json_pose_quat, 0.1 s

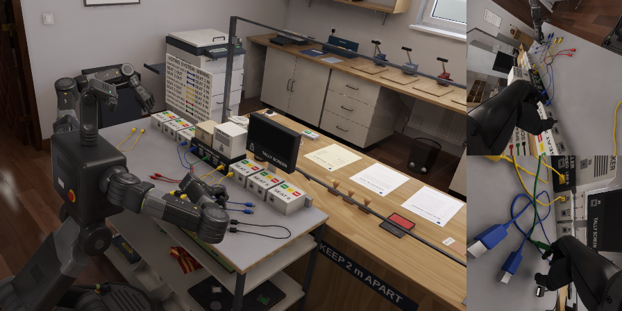R 459 -272 881, 28 -55 -79, 89 46 0, 19, tips 14 23 124, 15 71 126, 6 43 74, -10 40 66, -22 39 59. L 507 401 1073, 34 0 -94, 0 100 0, 20, tips 15 -22 125, 15 -71 125, 6 -43 74, -10 -40 66, -21 -39 60. Base. Camera -513 -1277 1941, 62 62 -49, 74 -67 9
{"right": {"position": [0.459, -0.272, 0.881], "rotation": [0.279, 0.491, 0.807, -0.170], "gripper": 0.019, "thumb": [0.014, 0.023, 0.124], "index": [0.015, 0.071, 0.126], "middle": [0.006, 0.043, 0.074], "ring": [-0.010, 0.040, 0.066], "little": [-0.022, 0.039, 0.059]}, "left": {"position": [0.507, 0.401, 1.073], "rotation": [0.173, -0.001, 0.985, 0.000], "gripper": 0.020, "thumb": [0.015, -0.022, 0.125], "index": [0.015, -0.071, 0.125], "middle": [0.006, -0.043, 0.074], "ring": [-0.010, -0.040, 0.066], "little": [-0.021, -0.039, 0.060]}, "base": [0.000, 0.000, 0.000]}

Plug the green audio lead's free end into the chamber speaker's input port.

{"right": {"position": [0.460, -0.273, 0.902], "thumb": [0.015, 0.022, 0.124], "index": [0.015, 0.070, 0.126], "middle": [0.006, 0.044, 0.074], "ring": [-0.010, 0.040, 0.065], "little": [-0.022, 0.040, 0.059]}, "left": {"position": [0.506, 0.401, 1.073], "index": [0.015, -0.072, 0.125]}}
